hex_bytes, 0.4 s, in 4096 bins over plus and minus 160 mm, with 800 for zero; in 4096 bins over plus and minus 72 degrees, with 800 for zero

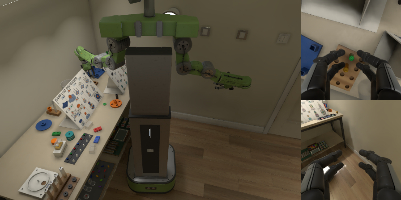R 543 990 1379, -49 54 69, 81 0 58, 40, tips 18 -28 147, 18 28 146, -18 28 146, -18 -28 147. L -545 1033 1577, 20 98 1, 11 -1 -99, 28, tips 18 22 146, 18 -22 147, -18 -22 147, -18 22 147. Base. Camera 1150, -1 64 77, 100 1 0

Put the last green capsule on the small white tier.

800800800800800800ADF80080080080080080080080080080080080080181789080081982DC77800800800800800800800800800800800800800800800
